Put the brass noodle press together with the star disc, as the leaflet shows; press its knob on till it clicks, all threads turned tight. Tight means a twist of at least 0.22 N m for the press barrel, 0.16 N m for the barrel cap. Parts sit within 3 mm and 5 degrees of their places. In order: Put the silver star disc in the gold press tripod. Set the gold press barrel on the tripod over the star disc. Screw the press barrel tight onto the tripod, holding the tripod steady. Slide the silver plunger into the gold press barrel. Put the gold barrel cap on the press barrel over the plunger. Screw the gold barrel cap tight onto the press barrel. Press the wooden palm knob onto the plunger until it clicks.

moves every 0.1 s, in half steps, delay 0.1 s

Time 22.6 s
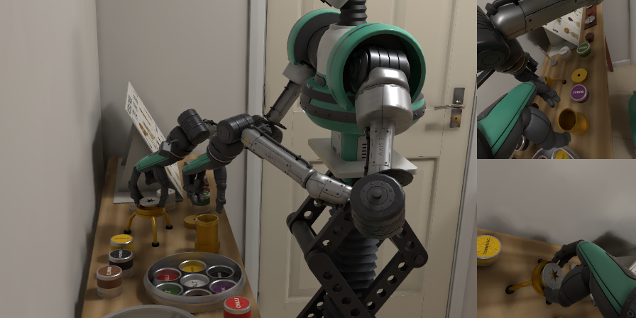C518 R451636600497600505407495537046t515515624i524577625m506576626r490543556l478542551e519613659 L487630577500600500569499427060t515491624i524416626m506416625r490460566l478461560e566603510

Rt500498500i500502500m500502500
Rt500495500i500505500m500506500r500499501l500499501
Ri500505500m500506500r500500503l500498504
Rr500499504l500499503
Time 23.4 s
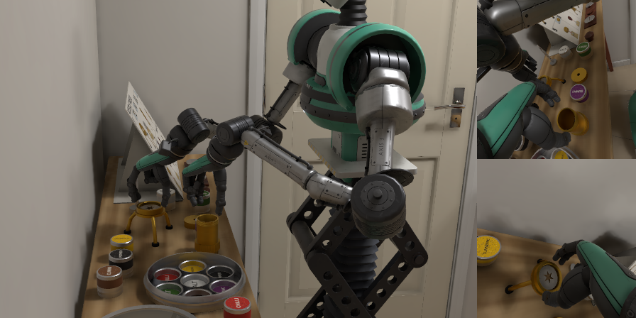C518 R451635601497600505407495537064t515507624i524586626m506587626r490540563l478539557e518613659 L487632577500600499569499427060t515491624i524416626m506416625r490460566l478461560e567603510

R507472510476504509500r500500502l500500502e512514529 L502542500
R511476519469506514500 L500540500
R513480525467506514500r500499501 L500532500t500496500i500502500m500503500
R518486529467508514500 L500522500t500494500i500504500m500505500
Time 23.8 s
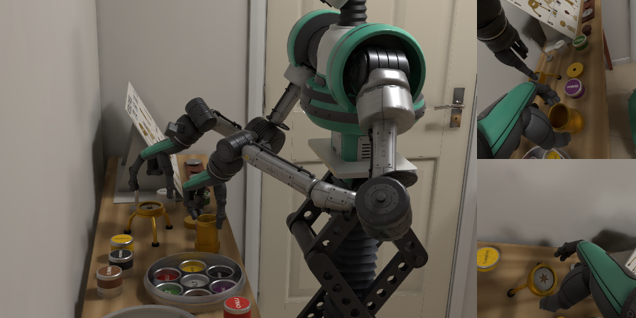C518 R453630602490599489409495541082t515498624i524595625m506595625r490540565l478539560e521615664 L487640576501600499569499427060t515491624i524416626m506416625r490460566l478461560e569605510

R518488529467508514500r500500501e539520560 L500512500t500494500i500505500m500505500
R518492529467508514500e540516566 L500504500500498500500t500495500i500505500m500505500
R518494531467506514500 Lt500496500i500505500m500505500
R520496533467506514500 Lt500496500i500506500m500505500
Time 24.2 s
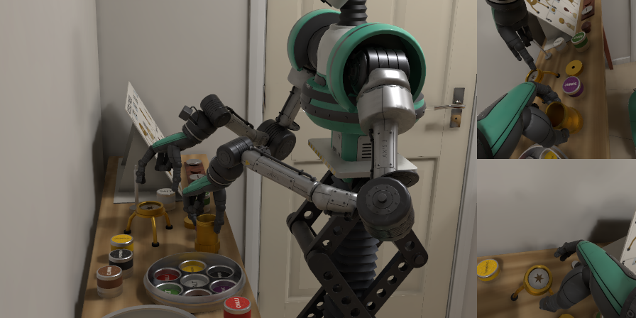C518 R456627608479592467412497547082t515498624i524595625m506595625r490540566l478539560e529620676 L487642576501600500569499428047t515484624i524422626m506422625r490460566l478461560e570605511

R518496533467508514500 L500500500500498500500t500501500i500502500m501500500
R518498531467508514500 Lt501488498i499506499m500506498r500500498l501500499
R518500529467508514500 L502500500500498500500t502474494i499512497m500512496r500500497l501500497
R518502531467506516500 L502498500500498500500t503464489i498517496m499517495r500500497
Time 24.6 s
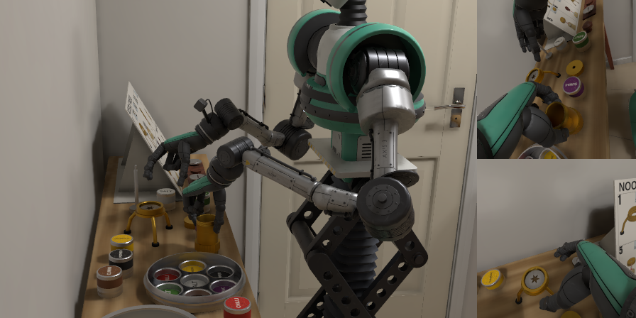C518 R459626613468579448414499551082t515498624i524595625m506595625r490540566l478539560e542622688 L487643576501600500570499429044t515483624i524425626m506424625r490460565l479461559e570605511

R518506529469506514500 L500494500500496500500r500500497l501500497
R515510521473506512500 L500488500500492500500t504465489i498519495m500518494r500500497
R509514510476506509500e543494524 L500478500500488502500r500500497l501499498
R502514502482504507500 L500470500500482502500i498519496r500500497l500500498
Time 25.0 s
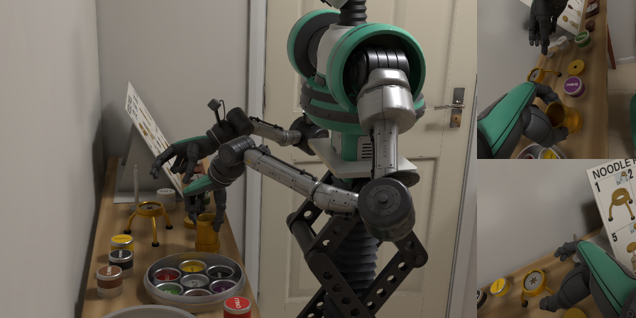C518 R462627618459563434416503555082t515498624i524595625m506595625r490540566l478539560e555621697 L487642576501600500573499432042t515481624i524425625m506424625r490460561l479461556e571605511

R498510498490502505500 L500466500500478500500
R498504498 L500472500500482500500r500499497l500500498
R500502500
hold
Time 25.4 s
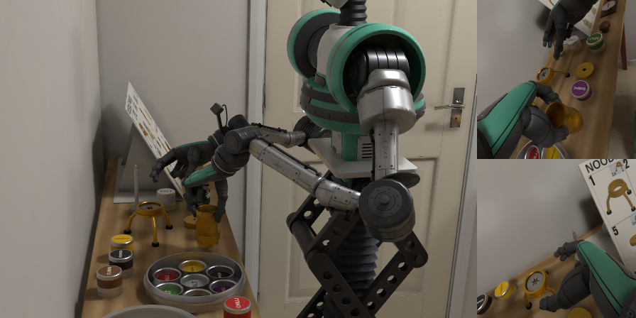C518 R462628617457558431417504556082t515498624i524595625m506595625r490540566l478539560e559621698 L487636576500600500581500441042t515482624i524425626m506424625r490460558l479461553e571606512

Lr500499499l500499499
hold
L500496502e487480481
L500498502r499499499l500499499e476456459
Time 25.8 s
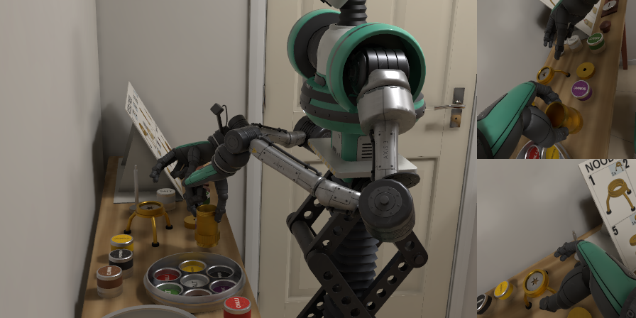C518 R462629617457558431417504556082t515498624i524595625m506595625r490540566l478539560e559621698 L487636576500600500581500441042t515482624i524425626m506424625r490459557l478460552e571606512

L502498500500502498500e469440450
Le469438454
L502496500500500500500e470438460
Le472442466
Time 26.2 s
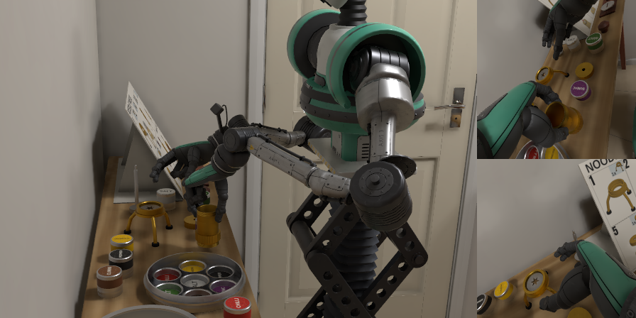C518 R462629617457558431417504556082t515498624i524595625m506595625r490540566l478539560e559621698 L487637576501600499581499441042t515482624i524425626m506424625r490458556l478459551e566596503

Le474446471
Le475450479
L500498500e477452481
Le477454485
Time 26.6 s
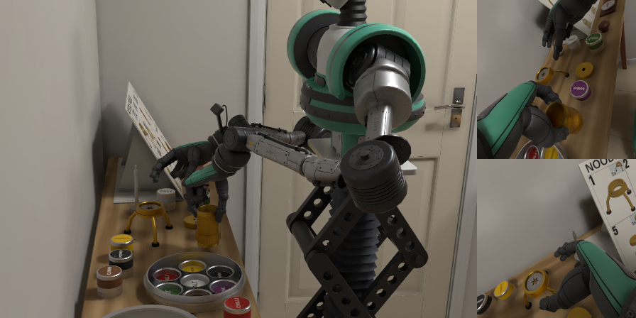C518 R462628617457558431417504556082t515498624i524595625m506595625r490540566l478539560e559621698 L487636577500600499581499441042t515482624i524425626m506424625r490458556l478459551e561585498

L502498500e479458487
Le481458489
Le483462491
Le480462495
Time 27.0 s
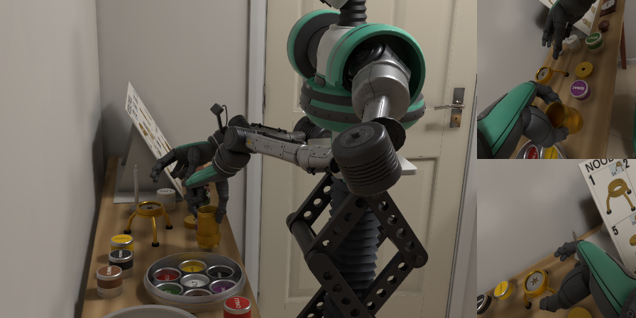C518 R462629617457558431417504556082t515498624i524595625m506595625r490540566l478539560e559621698 L487637576500600499581500441042t515482624i524425626m506424625r490458556l478459551e556577495

L502498500500500498500e480464495
Le482466497
Le482466499
Le482464499
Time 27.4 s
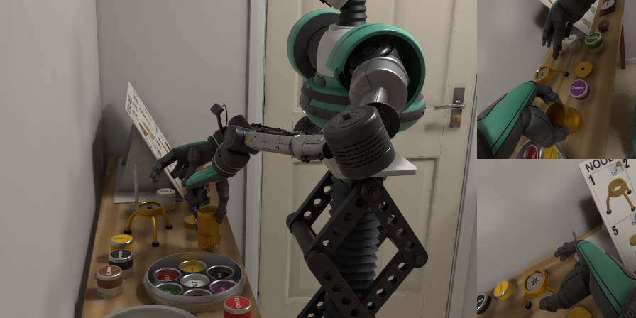C518 R462629617457558431417504556082t515498624i524595625m506595625r490540566l478539560e559621698 L487637577501600500581499441042t515481624i524425626m506424625r490458556l478459551e553569494

L500496498e484464499
L500486498498494500500e490474499
L498472500498484500500e494482498
L492448508500476500500t505465489m499518495r500499499
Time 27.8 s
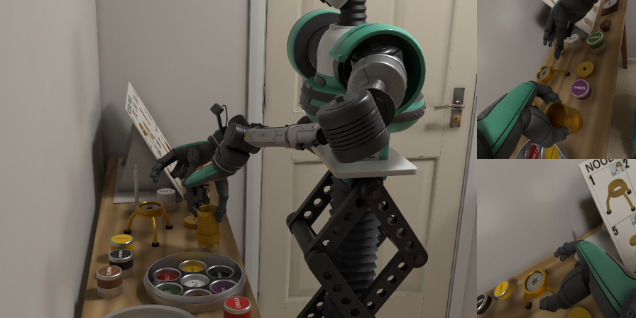C518 R462629617457558431417504556082t515498624i524595625m506595625r490540566l478539560e559621698 L487634576500600499584499445042t515482624i524425626m506424625r490458556l478459551e549562493

L479428515500470500500
L461420526500466500500
L446426535500464500500
L434436542500464500500
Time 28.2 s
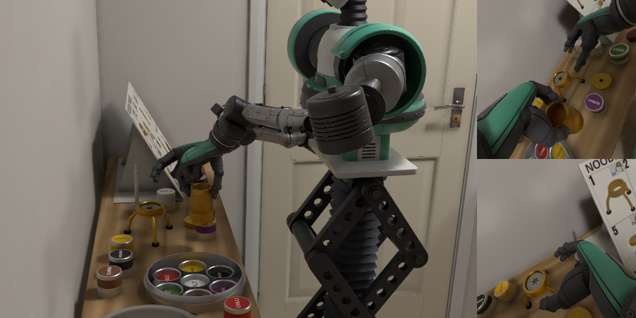C518 R462629617457558431417504556082t515498624i524595625m506595625r490540566l478539560e559621698 L482622580500600500593499463042t517482624i524425626m506425625r490457556l478459551e544560495

L429446546498464500500
L425456548498466500500e410486565
L421464551500466502500e416488571
L421482551500466502500t502464488e422496579
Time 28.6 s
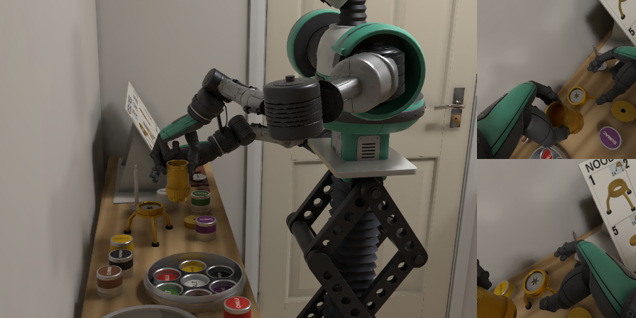C518 R462629617457558431417504556082t515498624i524595625m506595625r490540566l478539560e559621698 L467612589501600500599499487042t517482624i524425626m506425625r490457556l478459551e527559506

L423502550500464502500e431506582
L440524537500464502500e448514571
L463542522500466502500e465522556
R498506492 L486544509498470502500e480524537
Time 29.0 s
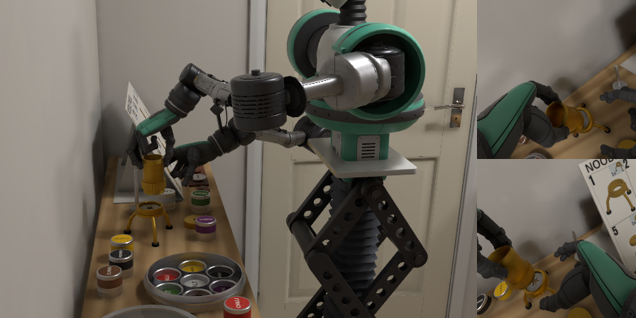C518 R462629618457558431417504556082t515498624i524595625m506595625r490540566l478539560e559621698 L452616599501600500599499516042t517482624i524425626m506425626r490457556l478459551e511561524

R493510482498500502500 L498530502500472502500t501465489i498519495e488518527
R484520471 L500512498500454502500e482508537
R476530461 L500504498500428500500e471504562
R471538456 L498500502500410500500
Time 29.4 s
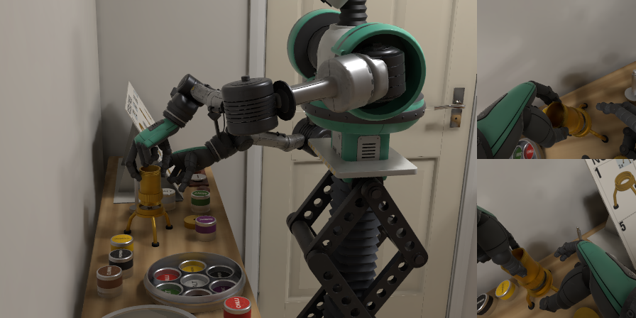C518 R459632613456557431417504556082t515498624i524595625m506595625r490540566l478539560e558622695 L451620599500600500592500540042t515482624i524425625m506425626r490457556l478459551e509563529

R471538454 L498498504500404500500e473514584
R476532459 L500500502500404500500e475496584
R482524467t500502500i500499500m500499500 L502498500500404500500e477472581
R489516479t500505500i500495500m500495500 L502498498498404500500e482458577
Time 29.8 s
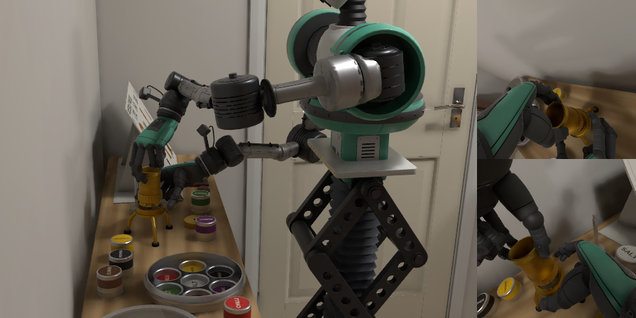C518 R453639604456557431417504556082t515498624i524595625m506595625r490540566l478539560e554624686 L451621599500600501547499588042t515482624i524425625m506425626r490457556l478459551e503565545

R493510486 L500496500498406500500e486460579
R498506494t500505500i500495500m500495500 L500496500500434500500e493472552
R500502498t500504500i500495500m500495500 L500494500500470500500
Rt500505500i500495500m500495500
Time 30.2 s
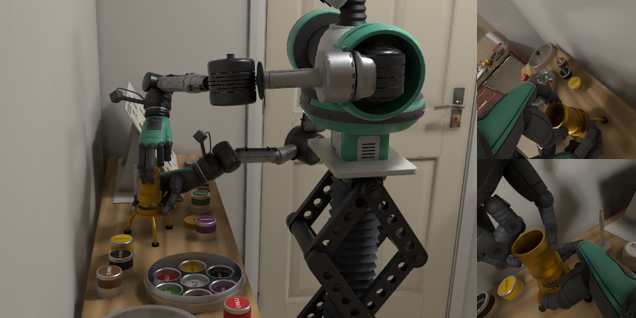C518 R452642602456557431417504556070t515504624i524589625m506589625r490540566l478539560e552625683 L451621599500600501494499600042t515482624i524425625m506425626r490457556l478459551e500558559

Rt500504500i500495500m501500500
Rt500501500i500495500 L502498500
Rt500499500i500495500
Rt500511500i499495500m499493499r500500499l501500499
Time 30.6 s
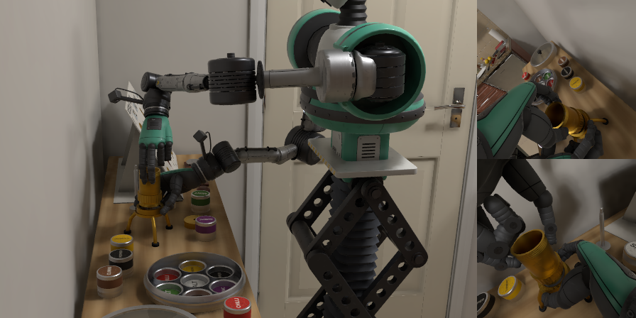C518 R452641602456557431417504556065t515506624i524584625m507589626r490540566l478539560e552625683 L451621599500600500493500600042t515482624i524425625m506425626r490457556l478459551e500557560

Rt501526497i499489499m499487498r500500497l501500497 L500500500
Rt502538493i498483498m499481497 L500502500500500498500
Rt502535493i499482498m500482497r500500497l501500497 L500504500
Rt502536492i498479497m500479496r500500497l501501497 L500504500
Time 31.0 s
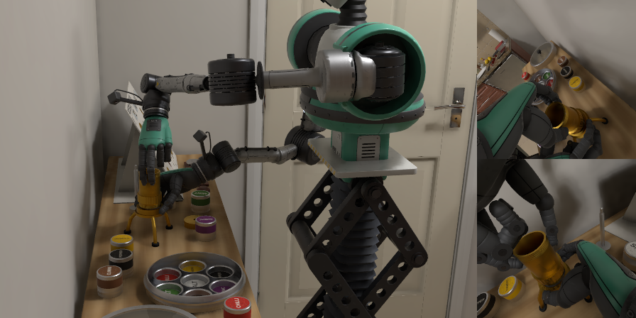C518 R452641602456557430417504556059t516511625i524583625m506587625r490540563l479539557e552625683 L451622599501600500493500600042t515482624i524425625m506425626r490457556l478459551e500558561

Rr500500497 L500504500
Ri498480497r500500497l500500498 L500502500
Rr500500497l500500498
hold
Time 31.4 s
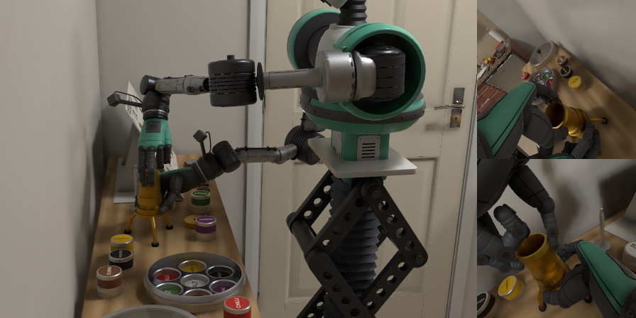C518 R452641602456557431417504556059t516511625i524582626m506587625r490540560l479539554e552625683 L451623599501600500493500600042t515482624i524426625m506425626r490457556l478459551e500558561

hold
Rr500501498l500501499 L500500502500544500500t503467490i497518496m501517494
L502500502500590500500t503469491i498516496m501515495e502470438
L502500500500612500500t503471492i498515496
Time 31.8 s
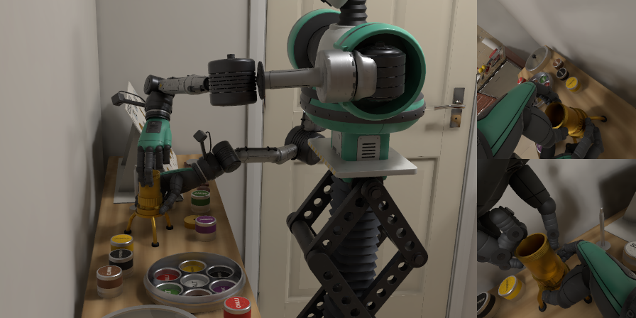C518 R452641602456557431417504556059t516510625i524582626m506587625r490541557l479540552e552625683 L451623599501600500512500599042t514482624i524425625m506425626r490457556l478459551e500558559

Rt501536491r499501499l500501499 L502500500500614500500t503473493i498515497m500514496e513458417
L502502500500612500500t503474493i498514497
L504502500500612500500t502475494i498513497m500513496
Rr500502499 L504502500500612500500e535478408
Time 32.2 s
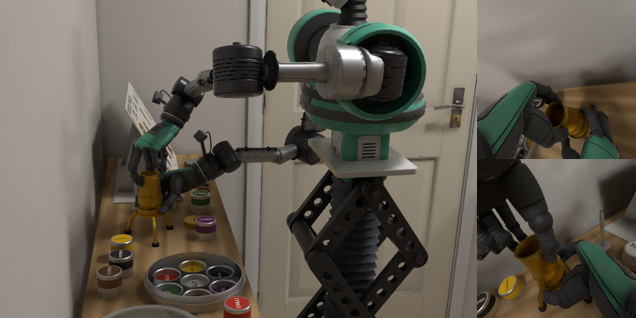C518 R452641602456557431417504556059t516510624i524582626m506586625r490542556l478541551e552625683 L451623599500600499580500561042t515482624i524425625m506424625r490457556l478459551e503550543

L504502500500612498500t502476494
L504502498500612498500m500513496e543484419
L504502498502610498500t501477495
L506502498502596498500e530480456
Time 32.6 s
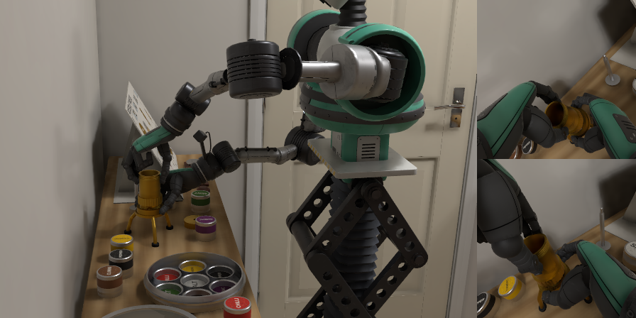C518 R452641602456557431417504556059t516510624i524581626m506586625r490543556l478541551e552625683 L451623599499600499599500485042t516481624i524424625m506424625r490457556l478459551e510546525

Re498504500 L504504498502582498500e517474479
L504504498500572498500
L502504498500568498500
L500504498500564498500
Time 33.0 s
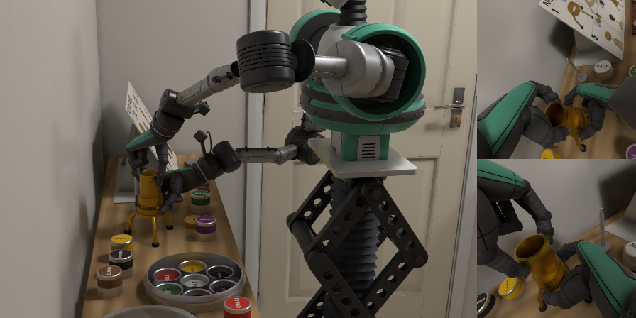C518 R452641602456557431417504556059t515510624i524581626m506586625r490543556l478541551e552625683 L452623599499600499575501433042t514482624i524425625m506424625r490457556l478459551e515542519

L500502498502564498500e501564488
L502502498500568498500e500592492
L502502498500580498500e495608510
Rt500537492i499482497m500481497 L502502496500590496500
